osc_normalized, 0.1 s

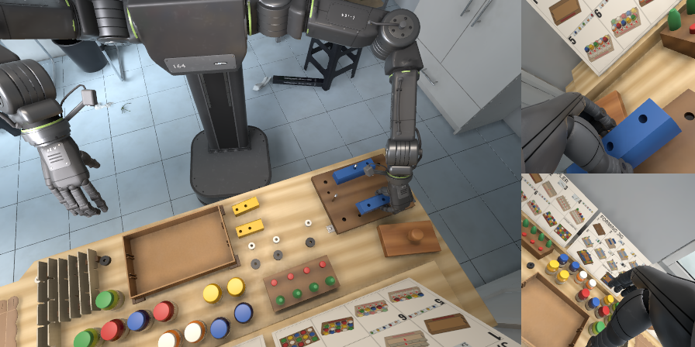R 521 -179 362, 0 0 -100, 97 26 0, 81, tips 13 -10 103, 18 89 104, 3 90 105, -11 90 102, -24 88 86. L 514 505 63, -12 -3 -99, -95 -28 12, 31, tips 13 -1 104, 21 -44 105, 4 -45 105, -8 -36 47, -18 -35 43. Base. Camera 759 122 845, -44 3 -90, 8 100 -1

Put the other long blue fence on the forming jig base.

[0.000, 0.000, 0.000, 0.000, 0.000, 0.000, -1.00, 0.000, 0.000, 0.000, 0.000, 0.000, 0.000, 0.000, 0.000, 0.000, 0.000, 0.000, 0.000, 0.000, 0.000, 0.000, 0.004, 0.000, -0.011, 0.004, 0.002, 0.010, 0.60, 0.000, 0.000, 0.000, 0.000, 0.000, 0.000, 0.000, 0.000, 0.000, 0.000, 0.000, 0.000, 0.000, 0.000, 0.000, 0.000, 0.000, 0.000]
